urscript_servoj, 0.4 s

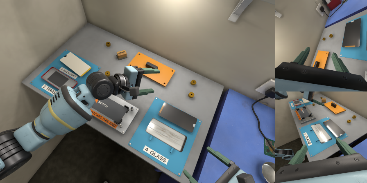R joints 27 18 -25 96 65 -70 115, 444 -58 103, 16 78 -61, 99 -10 12, 96. L joints 15 15 -3 100 44 -39 86, 546 236 126, 84 -38 -38, -50 -26 -83, 74. Torso joints 500. Base. Camera 276 80 624, 35 30 -89, 70 -71 4
servoj([0.4747, 0.3163, -0.4293, 1.6776, 1.1414, -1.2195, 2.0118]) # right
rq_move(32) # right
servoj([0.2561, 0.2697, -0.0575, 1.7456, 0.7711, -0.6745, 1.5053]) # left
rq_move(83) # left
set_torso([0.500])
set_base([0.000, 0.000, 0.0000])

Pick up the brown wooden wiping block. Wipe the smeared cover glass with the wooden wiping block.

servoj([0.8497, 0.1720, -0.6398, 1.2476, 1.0892, -1.4674, 1.8988]) # right
servoj([0.3493, 0.4459, -0.2153, 1.7565, 0.4586, -0.8005, 1.2550]) # left
set_base([0.000, 0.000, -0.0001])
